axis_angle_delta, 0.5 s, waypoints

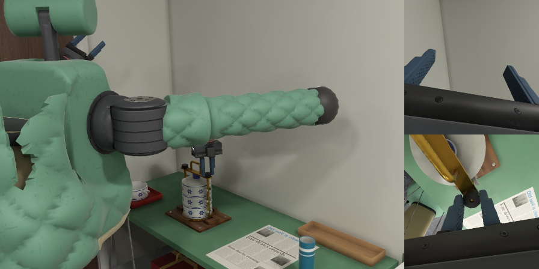R 692 -103 218, 0 0 -100, 75 -66 0, 26. L 655 376 732, 71 -36 60, -20 -93 -32, 110. Camera -752 -838 819, 85 45 -27, 45 -89 -3

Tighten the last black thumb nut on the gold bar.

right position: 0.0 0.0 0.0; rotation: 0.00 0.00 -1.00 61.9; gripper: 0.0
left position: -0.1 -0.1 0.0; rotation: 0.92 -0.29 0.25 0.1
